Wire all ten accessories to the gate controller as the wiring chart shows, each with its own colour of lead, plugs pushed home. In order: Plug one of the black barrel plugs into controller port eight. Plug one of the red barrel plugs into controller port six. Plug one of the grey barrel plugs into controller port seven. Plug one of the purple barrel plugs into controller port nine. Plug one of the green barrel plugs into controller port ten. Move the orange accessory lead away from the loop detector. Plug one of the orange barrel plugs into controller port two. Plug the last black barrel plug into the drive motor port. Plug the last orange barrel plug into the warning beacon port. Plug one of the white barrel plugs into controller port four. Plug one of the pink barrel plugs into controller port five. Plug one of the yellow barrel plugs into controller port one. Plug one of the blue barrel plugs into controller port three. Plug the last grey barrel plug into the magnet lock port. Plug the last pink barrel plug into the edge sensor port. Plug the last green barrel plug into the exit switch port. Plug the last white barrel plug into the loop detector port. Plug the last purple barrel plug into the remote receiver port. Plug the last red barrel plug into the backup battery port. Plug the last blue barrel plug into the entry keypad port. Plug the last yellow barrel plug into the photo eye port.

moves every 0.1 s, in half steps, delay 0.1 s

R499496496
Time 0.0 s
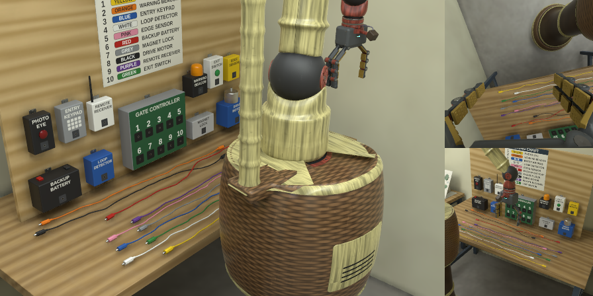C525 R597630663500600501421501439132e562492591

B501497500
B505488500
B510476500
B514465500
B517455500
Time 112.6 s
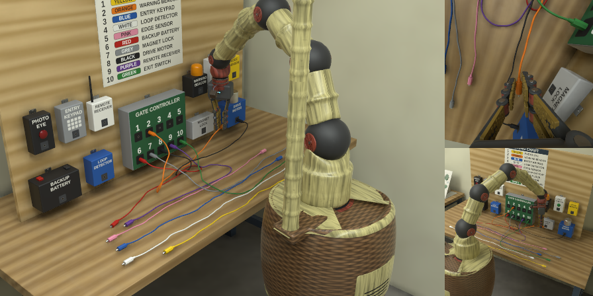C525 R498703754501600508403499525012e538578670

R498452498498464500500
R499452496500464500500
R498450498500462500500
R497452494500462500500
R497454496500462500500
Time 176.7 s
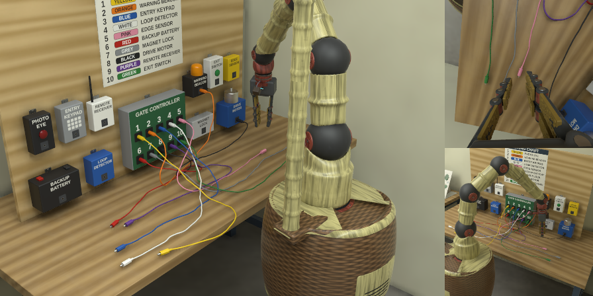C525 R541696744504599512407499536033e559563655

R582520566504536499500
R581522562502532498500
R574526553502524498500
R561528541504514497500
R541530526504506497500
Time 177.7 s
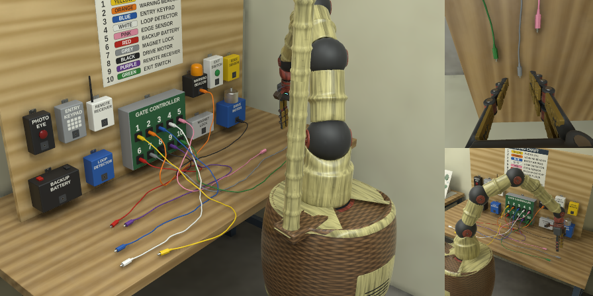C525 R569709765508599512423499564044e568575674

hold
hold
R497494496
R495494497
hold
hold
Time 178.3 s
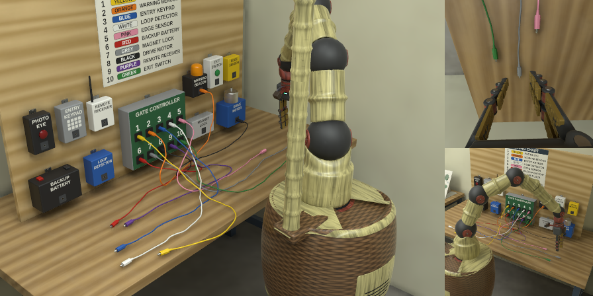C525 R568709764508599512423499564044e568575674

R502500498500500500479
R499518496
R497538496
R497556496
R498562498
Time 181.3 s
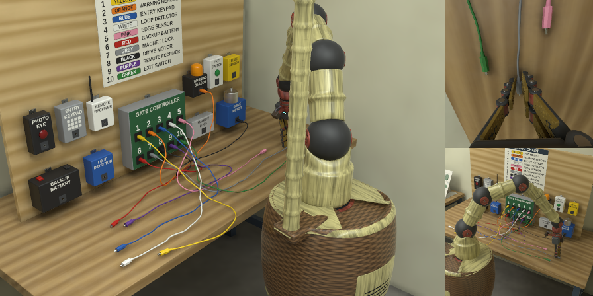C525 R568729764508599511423499564013e567586682

R500494498500498500500
R496472499502494502500
R489448498502488502500
R477438496503478504500
R465444494503468506500
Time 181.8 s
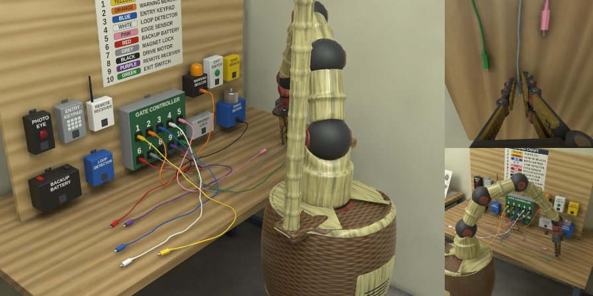C525 R567724765507599513420498560012e567582679

R453456496503464508500
R443468497503464508500
R439480496503464508500
R438484494504462510500
R438488494504462510500
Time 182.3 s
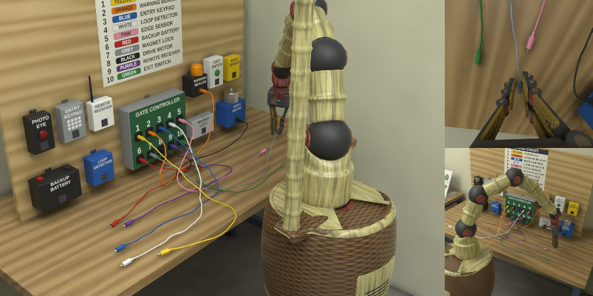C525 R553714764497599517406492532012e565576674

R436490494502464510500
R436492494502464510500
R436492494502464510500
R436492492500464510500
R436494492500462510500
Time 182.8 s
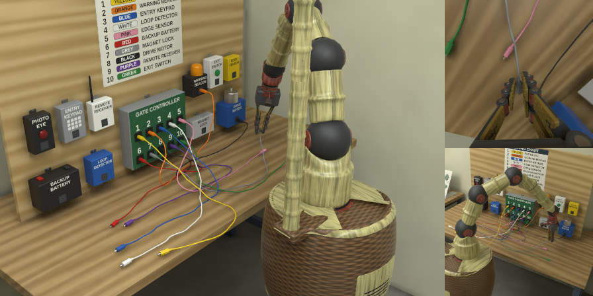C525 R536712763484597515401484497012e561577673

R436494494499462508500
R436496492497464509500
R436496492497464509500
R436496492497464509500
R438496492497464509500
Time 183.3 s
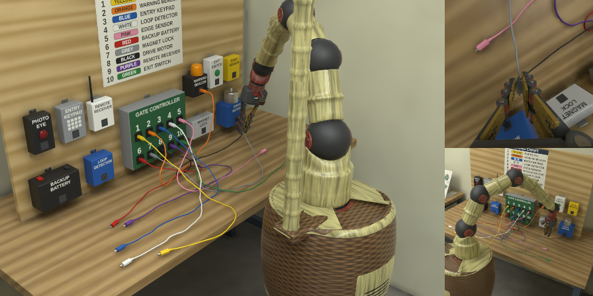C525 R518712762473596506410477464012e556581677

R438496492495464509500
R439498496495464509500
R437500500495464509500
R438506504495468507500
R441510510497474505500
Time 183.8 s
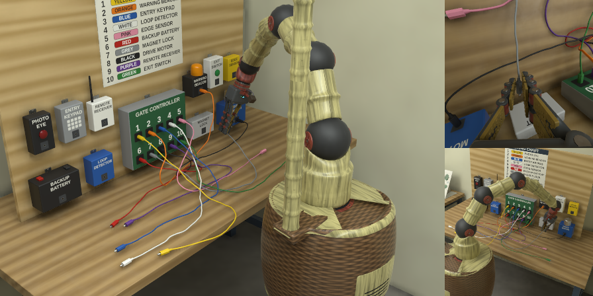C525 R501712762467594491429469437012e549589683

R450512514499482504500
R464512516
R481506509
hold
hold
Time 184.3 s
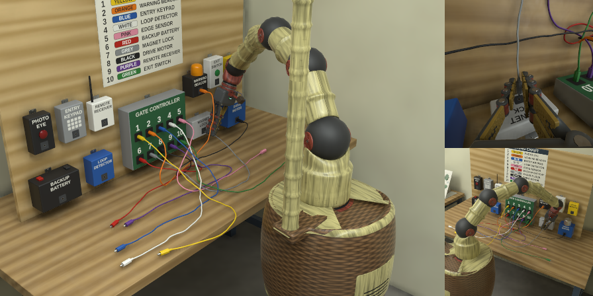C525 R489716766466593484439466428012e543599690

hold
hold
hold
R500496500
R498496502
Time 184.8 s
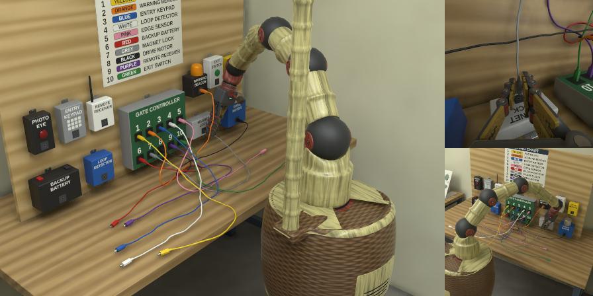C525 R489716766466593485439466428012e543599689

R497496505
R494496503
R492496503
R490496504
R491494506
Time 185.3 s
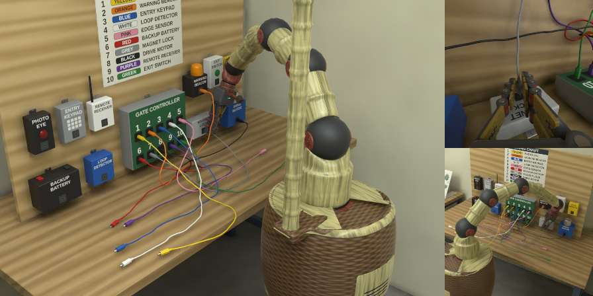C525 R488716767466593485439466428012e542600690

R491494506
R489494508
R487492510
R484492511502500502500
R484492513
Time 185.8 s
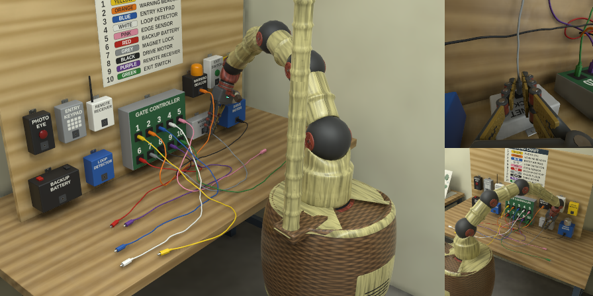C525 R487716768467593484439466428012e541602692

R487494508
R491494506
R492494503
R496496501
R500496498
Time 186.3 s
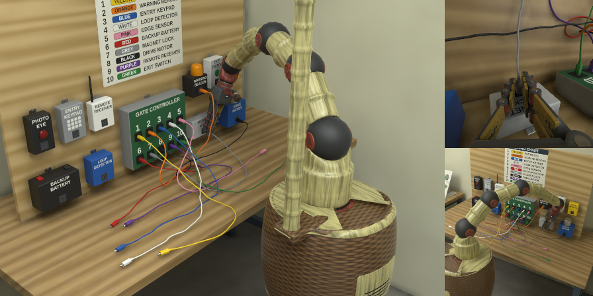C525 R486716769467593483439466428012e540603692

R501496496
R501496494
hold
R501496496
hold
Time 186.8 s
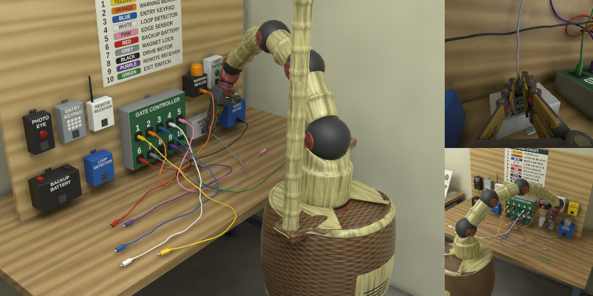C525 R487716769466593485439466428012e541601691

R501496496500500500510
hold
hold
hold
hold
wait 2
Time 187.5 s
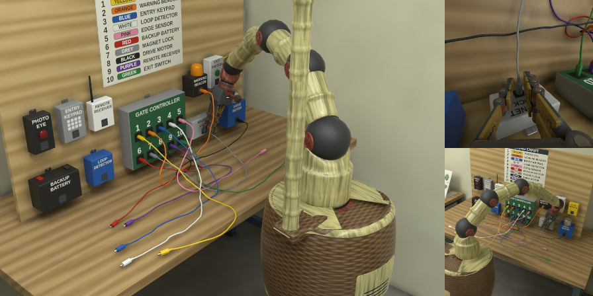C525 R487716768466593485439466428023e541601691

hold
R501496496
R516494485502506498500
R532494472504516497500
R539490465503526495500
R541490467503532493500
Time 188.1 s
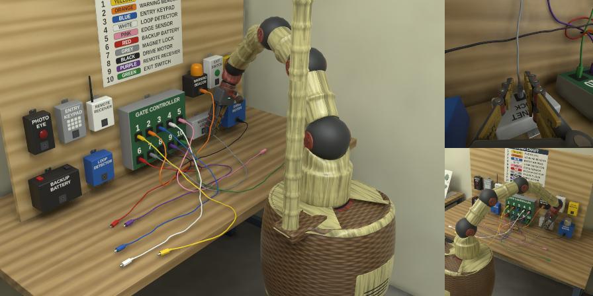C525 R490716766466593488435468431023e543597688

R540494469503534491500
R540496469503536491500
R540494471503536491500
R542492471503536491500
R542492471501534492500
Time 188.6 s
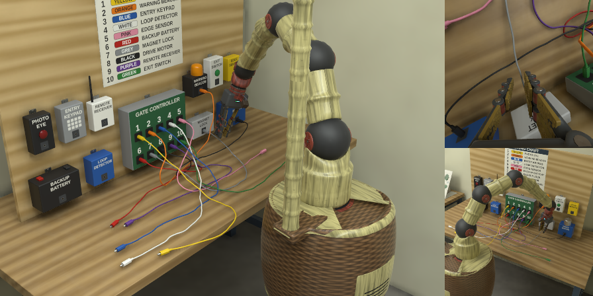C525 R501715758470595501414474456023e548584678

R542492471500534490500
R542492473500536490500
R542492471498536490500
R542492473498536490500
R542492473498536490521
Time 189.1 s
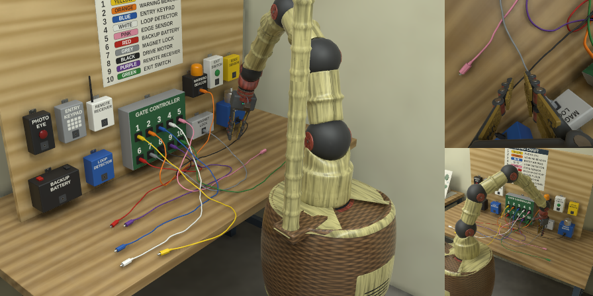C525 R512713750480597510403481487023e551576669

R542490473497534492500
R542490475497534492500
R545490476496536490500
R545488478496536490500
R546486482495536493500
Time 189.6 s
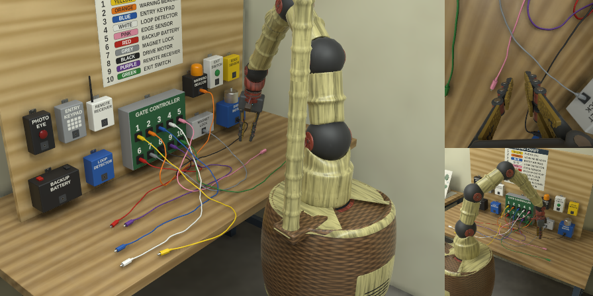C525 R524712744491599513403488521027e554570663

R545484489495536493500
R543478501495536493500
R538476512495536493500
R528478524493532493500
R519484531495526495500
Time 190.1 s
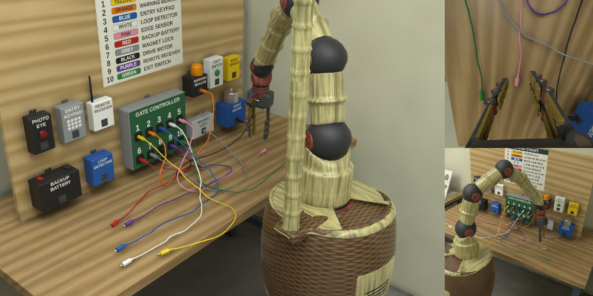C525 R536707742500600510415495553044e556567661

R510504525497518496500
R506522511498510498500
R503518504
hold
hold
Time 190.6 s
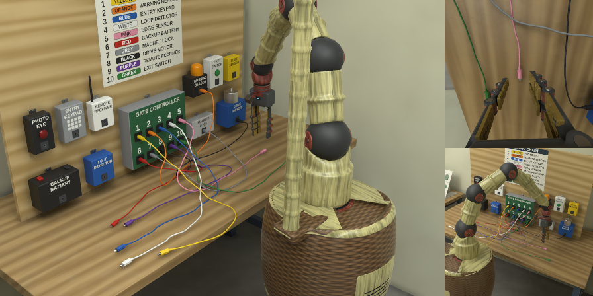C525 R539710748504600506424499565044e556571667

hold
R500520498500500500479
R500544498
R500560498500498500500
R498560498502498500500
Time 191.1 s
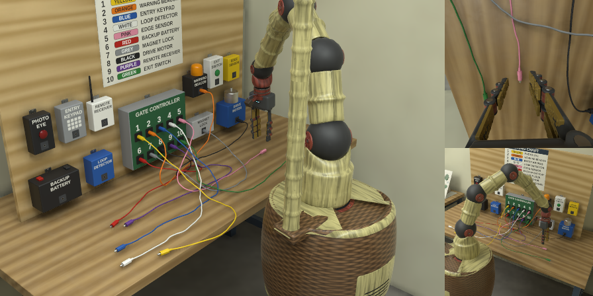C525 R539715748504600506424499565044e555574670

R499554496
R499542496
R501528496
R499518496
R500506498
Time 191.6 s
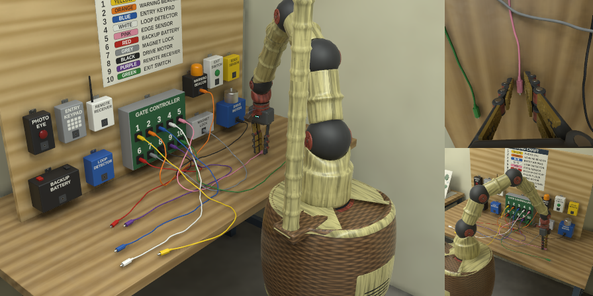C525 R539729748504600506423499564023e554581676

R500500498
hold
hold
R500500498500500500478
hold
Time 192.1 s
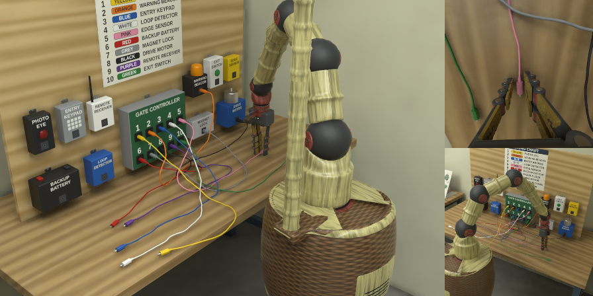C525 R538730748504600506423499564022e554582676

hold
hold
hold
hold
hold
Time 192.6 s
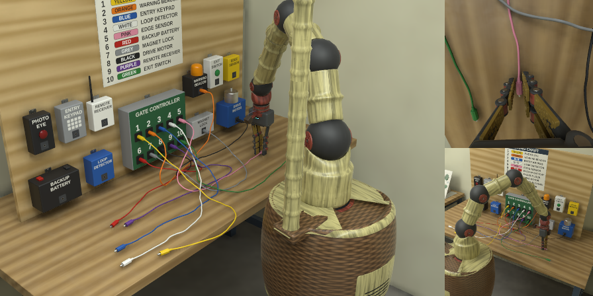C525 R538730748503600506423499564013e554582676

hold
hold
hold
R500482498500496500500
R500456502500490500500
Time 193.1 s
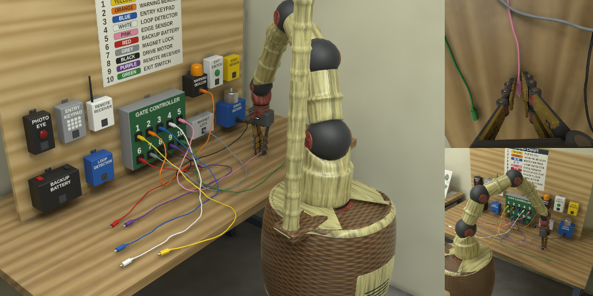C525 R538730748504600506423499564012e554582676

R498434511500482500500
R494430515500472498500
R492436524500466498500
R491440530500464500500
R492444536500462500500
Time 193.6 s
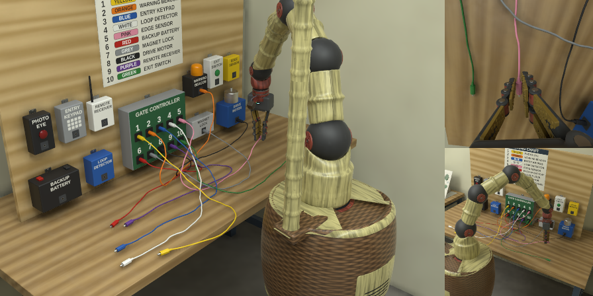C525 R537714753503600507410499544012e555576672

R490446540500462500500
R490450540500464500500
R488450540500464500500
R488450540500464500500
R488450540500464500500
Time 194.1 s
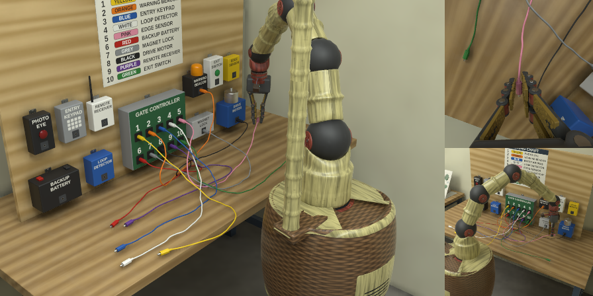C525 R535700764500600507401499510012e556574673

R489450542502464500500
R489448542502462502500
R488450540500462502500
R490450540500464500500
R491450542502464500500
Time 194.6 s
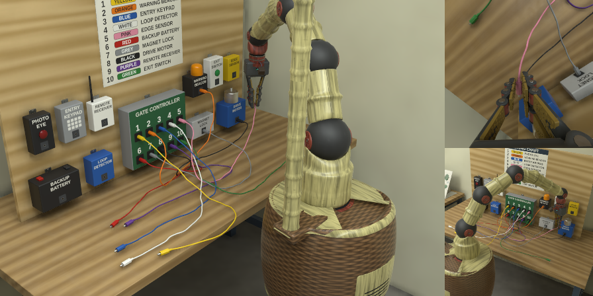C525 R532687776497600507403499475012e556576677

R489450542502464500500
R488450540500464500500
R488450540500464500500
R489452542502464500500
R487454543502464500500
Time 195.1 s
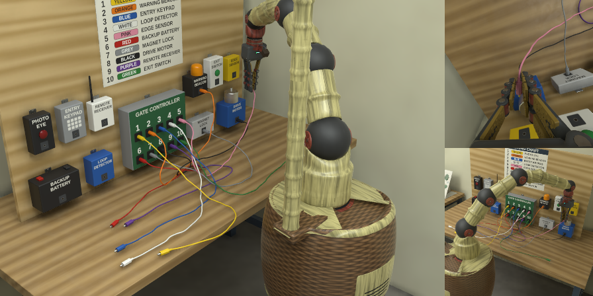C525 R529675789496600506417500444012e555580683

R481460544500466500500
R472470549502470500500
R469486544502480500500
R471498533502490500500
R479504518
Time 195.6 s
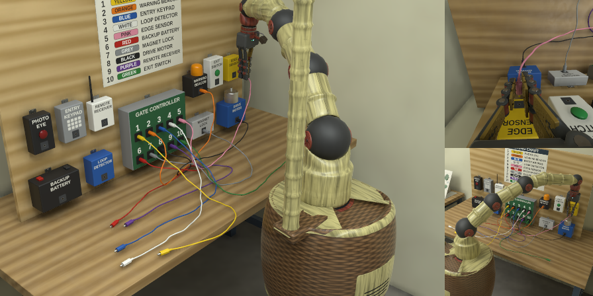C525 R523668802495600505435500424012e551594694

R490500504
hold
hold
hold
hold
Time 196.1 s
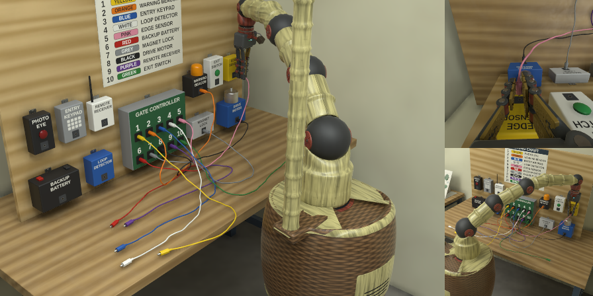C525 R521668803495600506435501424012e550598697

hold
R499498494
hold
hold
hold
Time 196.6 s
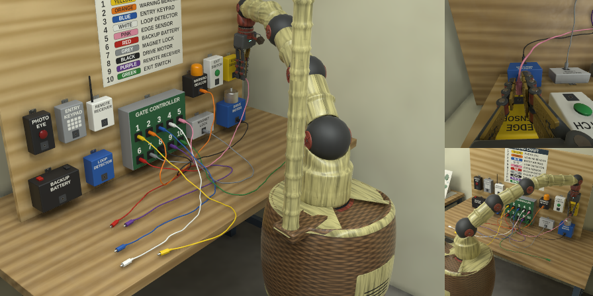C525 R521669803495600505435501424012e550598697

hold
R498496498
R496494501
R494496501
R492496501
R492498501
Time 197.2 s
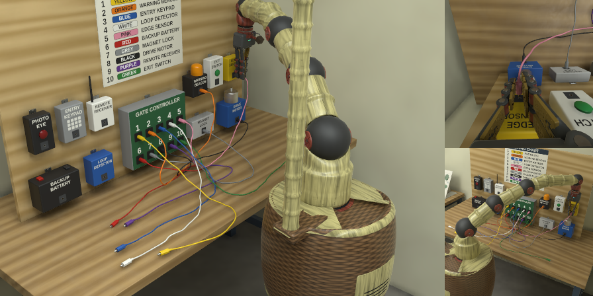C525 R520668804495600505435501424012e549600698

R492494501
R492496503500500502500
R490494504
R491494506
R489494506
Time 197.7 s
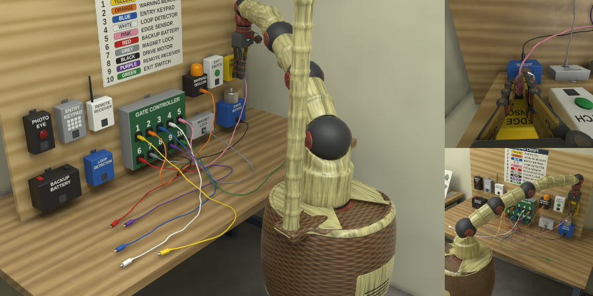C525 R518668805494600504435500424012e548605701

R487492508
R486492510504500501500
R489492506
R491494506
R492494503
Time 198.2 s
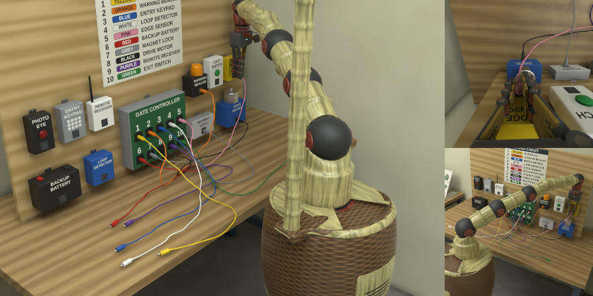C525 R517668806495600503436499423012e546612704

R496496501
R498496498
R501496496
R503498493
hold
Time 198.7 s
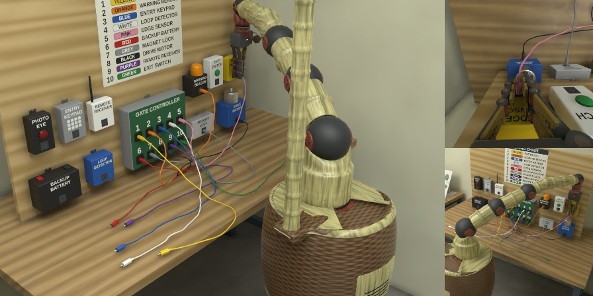C525 R517668806495600505436500423012e547608702

hold
R503496493
hold
R505496491
hold
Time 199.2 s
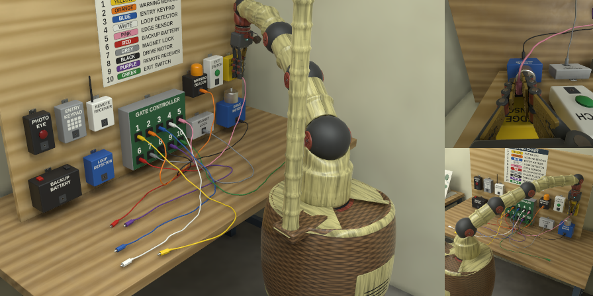C525 R517668806494600505436500423012e548605700

hold
R501496492500500500500
hold
hold
hold
R503496493500500500511
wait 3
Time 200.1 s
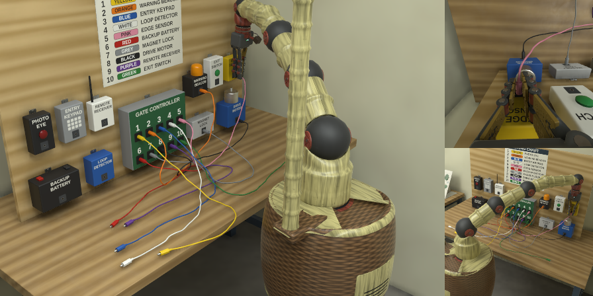C525 R517668806494600506435500424012e548603700

hold
hold
hold
hold
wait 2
R499496494
